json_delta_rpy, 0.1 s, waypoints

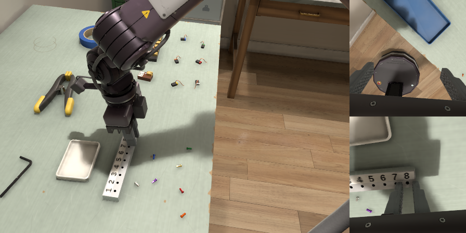R 422 -532 30, -11 8 -99, -61 -80 0, 15. L 523 -84 228, 0 0 -100, 0 -100 0, 110. Camera 569 -122 545, -37 -59 -72, -87 49 5

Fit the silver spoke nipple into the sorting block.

{"right": {"position": {"x": 0.1, "y": 0.0, "z": 0.6}, "rotation": {"roll": -0.1, "pitch": -0.1, "yaw": 0.0}, "grip": 0.08}, "left": {"position": {"x": -0.3, "y": -0.2, "z": 0.5}, "rotation": {"roll": -0.1, "pitch": -0.1, "yaw": 0.0}}}
